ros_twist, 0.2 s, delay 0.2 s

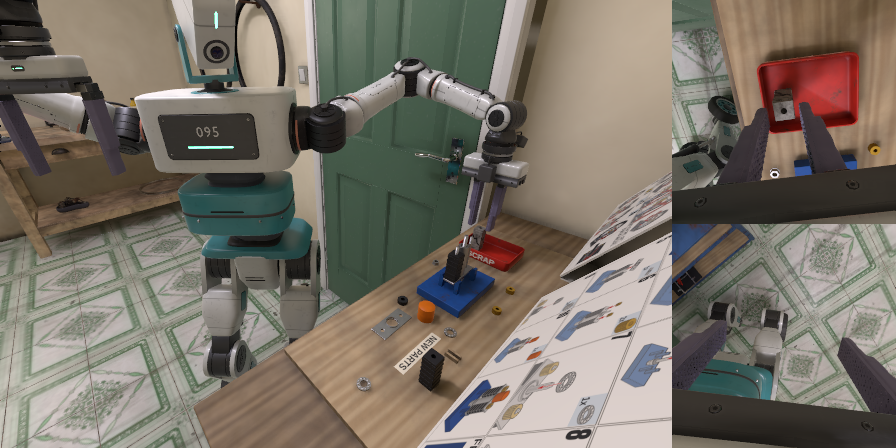R 304 -166 1158, 0 0 -100, 0 -100 0, 128. L 81 632 935, 0 0 -100, 72 70 0, 35. Camera 784 307 1309, -88 -6 -48, -5 100 -2

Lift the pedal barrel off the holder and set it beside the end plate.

right_twist: {linear: {x: 0.000, y: 0.000, z: 0.000}, angular: {x: 0.00, y: 0.00, z: 0.00}}
right_gripper: {position: 0.128}
left_twist: {linear: {x: 0.167, y: -0.100, z: 0.102}, angular: {x: 0.00, y: 0.00, z: 0.00}}
left_gripper: {position: 0.035}
